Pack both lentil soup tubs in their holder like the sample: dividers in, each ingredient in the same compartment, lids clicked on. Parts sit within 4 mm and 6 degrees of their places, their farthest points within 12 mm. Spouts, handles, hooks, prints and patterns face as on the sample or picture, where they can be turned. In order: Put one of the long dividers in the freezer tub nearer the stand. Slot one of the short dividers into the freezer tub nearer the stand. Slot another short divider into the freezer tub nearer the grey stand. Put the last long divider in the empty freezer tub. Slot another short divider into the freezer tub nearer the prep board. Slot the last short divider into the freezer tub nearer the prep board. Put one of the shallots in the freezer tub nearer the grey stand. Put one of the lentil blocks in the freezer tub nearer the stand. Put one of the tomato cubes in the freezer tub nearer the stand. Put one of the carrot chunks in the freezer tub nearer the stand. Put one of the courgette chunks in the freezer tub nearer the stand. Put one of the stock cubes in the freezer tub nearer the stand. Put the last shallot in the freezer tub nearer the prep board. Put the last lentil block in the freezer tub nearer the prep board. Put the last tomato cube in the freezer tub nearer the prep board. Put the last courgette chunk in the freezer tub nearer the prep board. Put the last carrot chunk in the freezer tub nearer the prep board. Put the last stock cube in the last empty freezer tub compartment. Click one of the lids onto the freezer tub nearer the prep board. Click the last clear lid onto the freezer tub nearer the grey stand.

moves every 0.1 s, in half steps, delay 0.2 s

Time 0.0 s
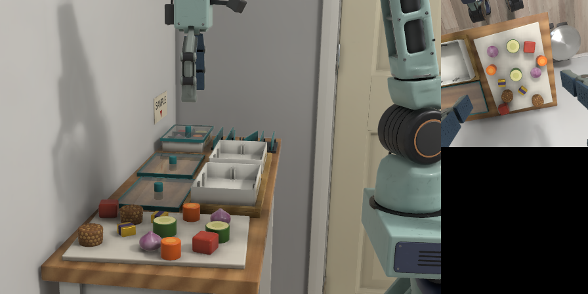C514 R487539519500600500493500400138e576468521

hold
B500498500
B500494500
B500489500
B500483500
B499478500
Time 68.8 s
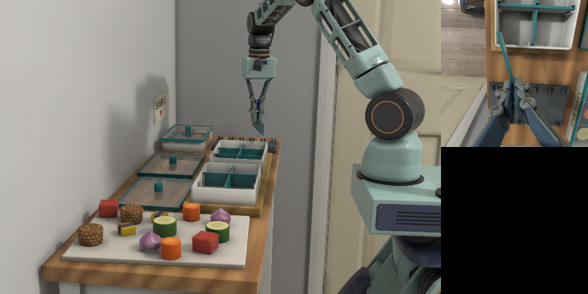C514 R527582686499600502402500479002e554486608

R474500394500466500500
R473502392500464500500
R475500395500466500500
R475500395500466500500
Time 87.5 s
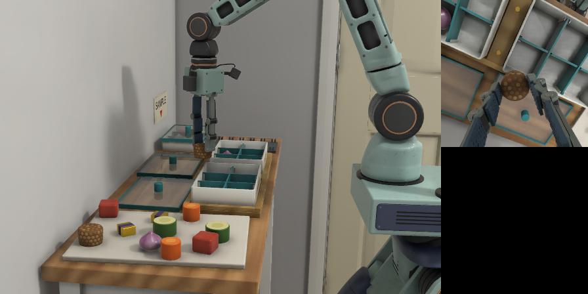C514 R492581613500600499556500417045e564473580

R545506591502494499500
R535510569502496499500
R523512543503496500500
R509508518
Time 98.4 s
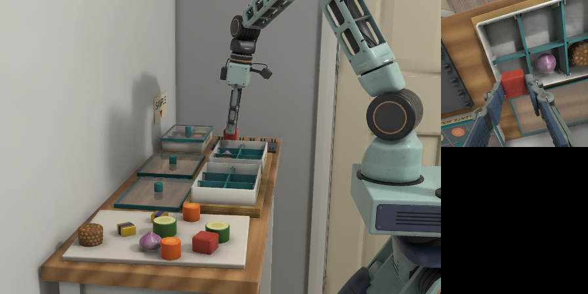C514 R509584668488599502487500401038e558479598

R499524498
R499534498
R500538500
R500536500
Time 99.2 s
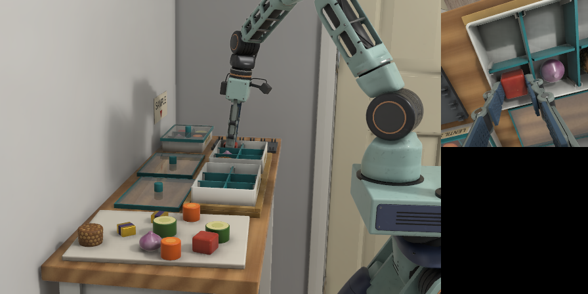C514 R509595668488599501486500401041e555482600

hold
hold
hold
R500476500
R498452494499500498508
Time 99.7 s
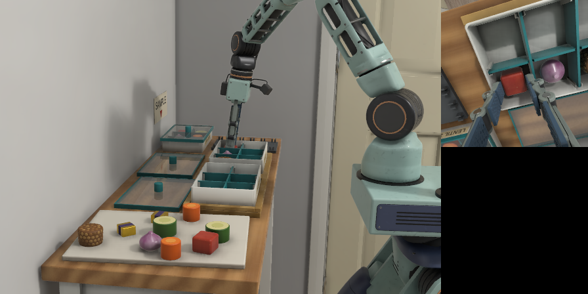C514 R509595668488599502487500401041e556482600

R492448463
R486462430500500497500
R483480409
R483494402499500496500
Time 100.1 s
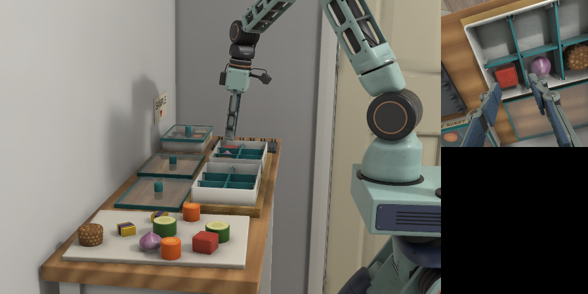C514 R507586662488599502486500401049e559479596

R483502399
R480504399498500497500
R481504396498498497500
R480504399499498496500
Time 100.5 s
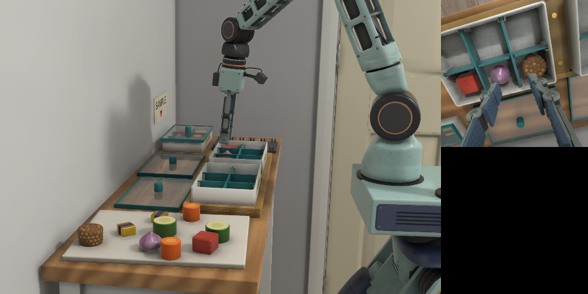C514 R503585641490600502486501401049e564474586

R480504399
R482504398498500497500
R483504399498500497500
R482504398
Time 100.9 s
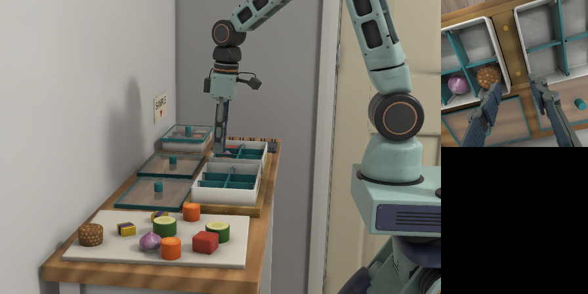C514 R499586615493600502487501401049e569471577

R480502399498500497500
R480502399499500496500
R480504399
R482504398499500498500
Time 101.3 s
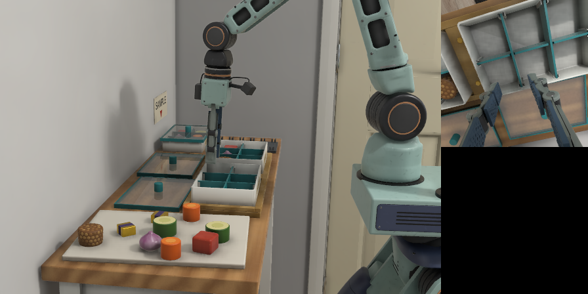C514 R495586595495600501487501401049e570471573

R482504401498500497500
R482504401498500497500e482508466
R482504398498500497500
R480504399
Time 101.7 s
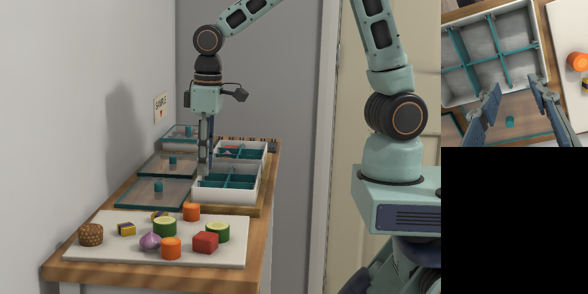C514 R490587570498600501487501401049e567472565

R480506402499500498500
R483506409
R489510433499500498500
R494514462
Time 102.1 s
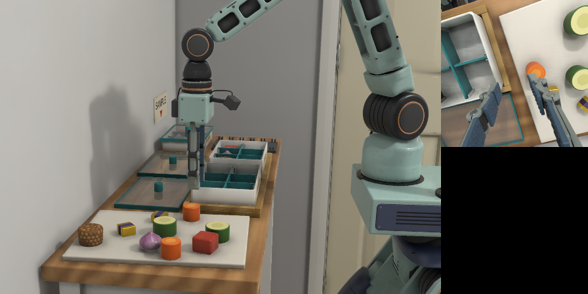C514 R486588551499600501487501401049e563474560

R496508485
R499502496
hold
hold
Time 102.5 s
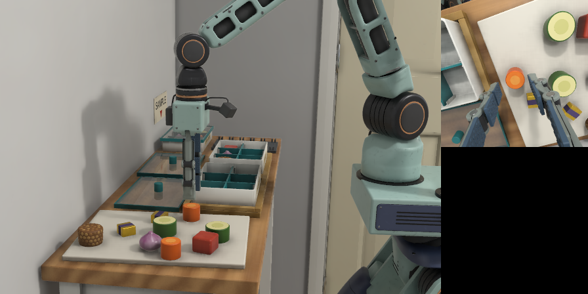C514 R485590543500600501487501401049e560476556

R498516501
R500534500
R500538500
R500532500
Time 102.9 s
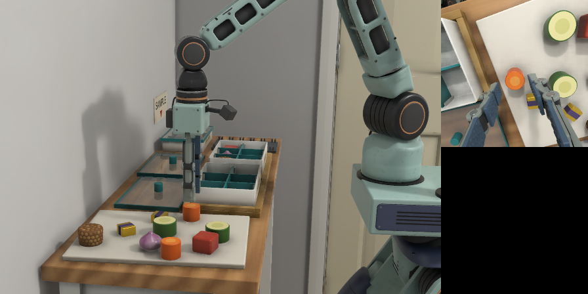C514 R485593543500600500487500401049e560476556

R500520500
hold
hold
R500500500500500500484
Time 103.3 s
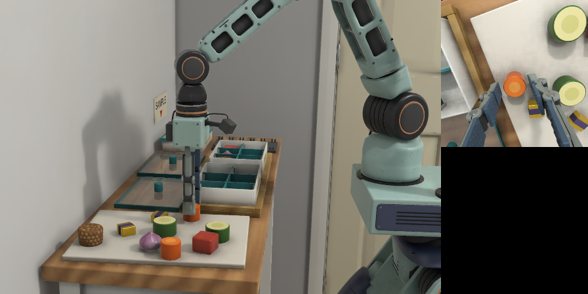C514 R485598543500600500487500401049e556478554

R500500500
hold
hold
hold
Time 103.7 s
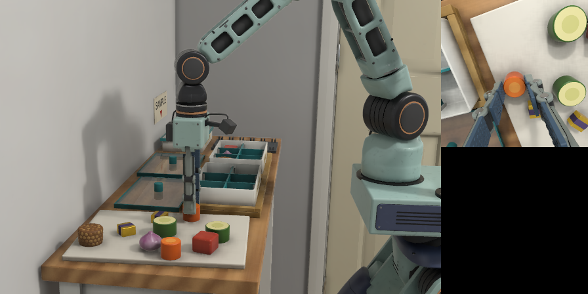C514 R485598543500600500487500401036e556478554

R500500500500500500495
hold
hold
R500470500
R500440503
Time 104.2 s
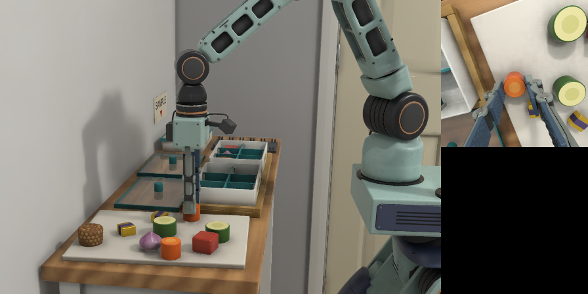C514 R485598543500600500487500401036e556478554

R507420515
R513416533
R522440561
R530472588
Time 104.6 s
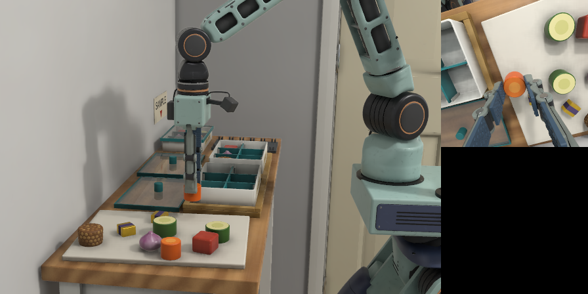C514 R486585545499600500487500401036e562475557

R533494598
R536500599
R536504599
R536504599
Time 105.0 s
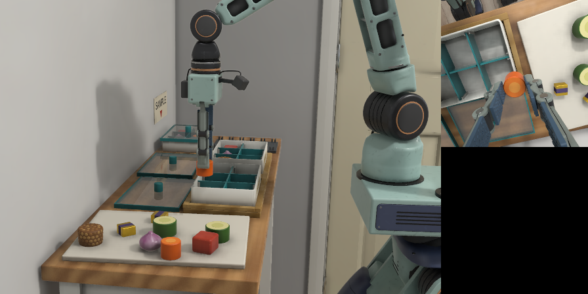C514 R493579564500600500487500401036e571471565

R535502602
R536502599
R536504599
R534504600
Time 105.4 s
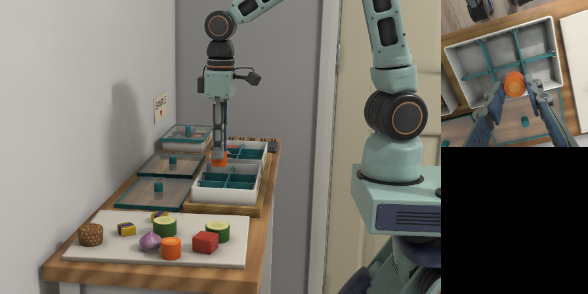C514 R501580586500600500487500401036e576469571

R534502600
R534502597
R536502599
R536502599
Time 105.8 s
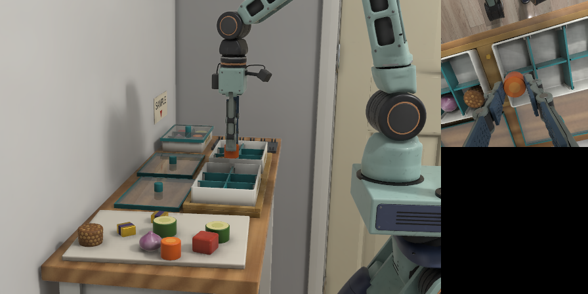C514 R508580608500600500487500401036e578468575

R536504599500500500500
R534504600
R533504598
R531504590
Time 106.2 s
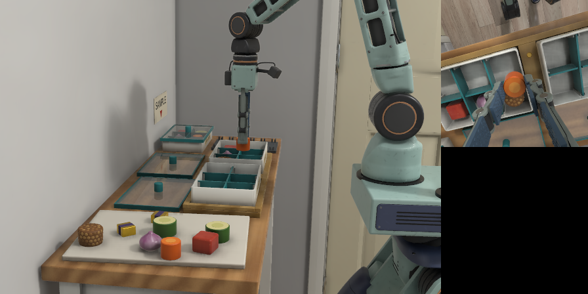C514 R517581633500600499487499401036e574470581

R523510563e473510518
R515512539
R505508516
hold
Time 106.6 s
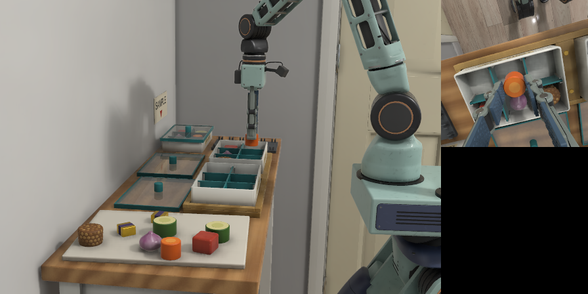C514 R523583647500600499487499401036e569472585

hold
hold
R499514498
R499530498
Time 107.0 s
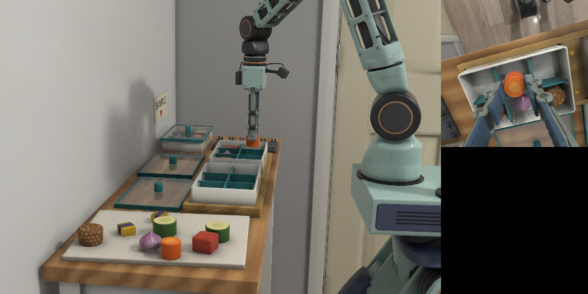C514 R523584648500600500487500401036e568472585

R500540500
R500544500
R500540500
R500534500500500500510
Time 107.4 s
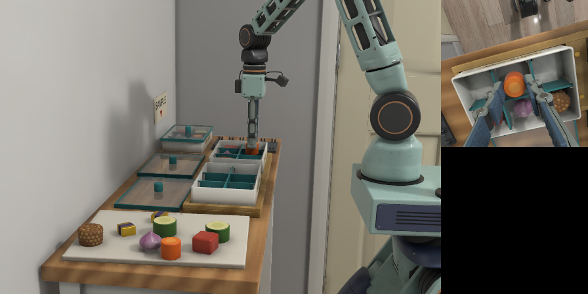C514 R523590648500600500487500401036e565473587

R500518500500500500504
R502506499
hold
hold
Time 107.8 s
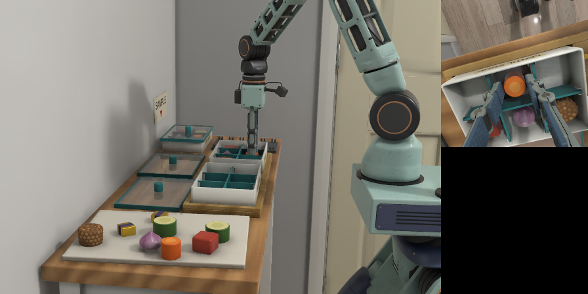C514 R523596648500600500487500401040e562475588

hold
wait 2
R500492500
R500482500
R500466500
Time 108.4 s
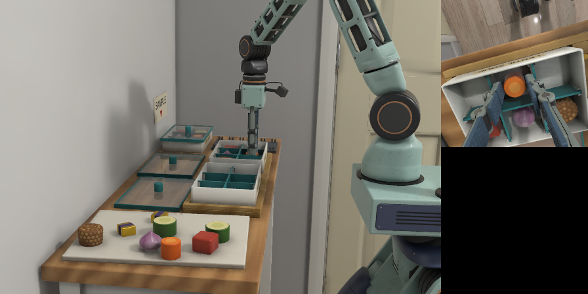C514 R523596648500600500487500401040e562475588

R498456494500500500520
R492454460500494500500
R486462425500486500500
R483480402500482500500
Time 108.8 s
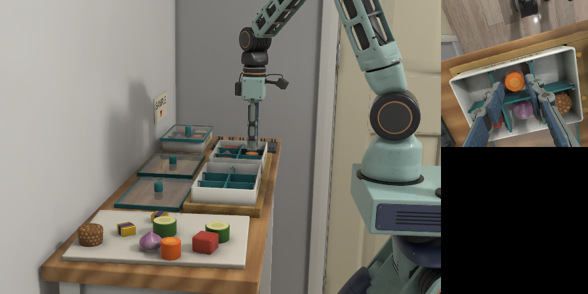C514 R523589648500600500487500401041e566473586

R481496393500482500500
R481504393499482498500
R481504393499482498500
R481504393500482500500
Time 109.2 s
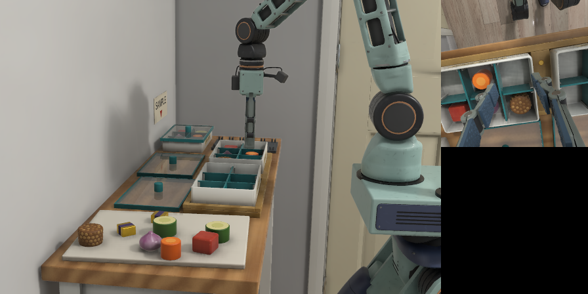C514 R519585628500600501499501400060e577469579

R480502392498482501500
R481502393497482500500
R481504393497482500500
R480504392497480500500
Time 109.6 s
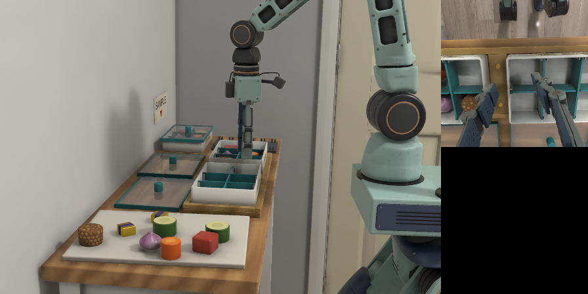C514 R515585605500600501512501401060e583467575

R480504395498482501500
R480504395498482501500
R481502393499482498500
R481502393499482498500
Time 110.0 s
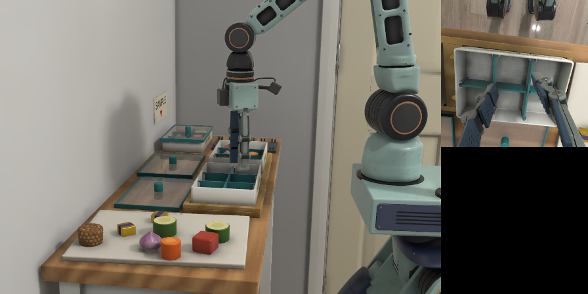C514 R510586581500600501526501404060e583467572

R481504396498482501500
R481504393498480501500
R480504395497480500500
R480504395497482500500
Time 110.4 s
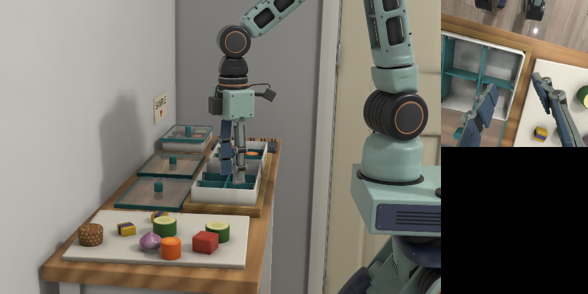C514 R506587557500600501540501408060e578468567

R481504393498482501500e470514460
R482504395498482501500e469516456
R481506403498484501500e468518459
R485510431497488500500
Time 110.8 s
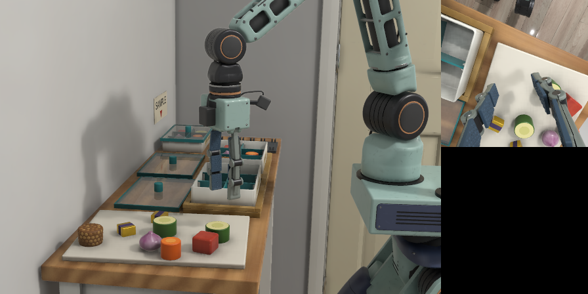C514 R502588533500600501552501415060e571471560

R493514458497492500500
R497510482
hold
hold
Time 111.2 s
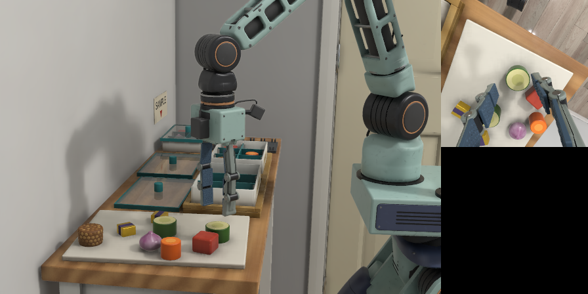C514 R499590517501600501561500420060e565475552

hold
R502518499
R502536499
R500540497
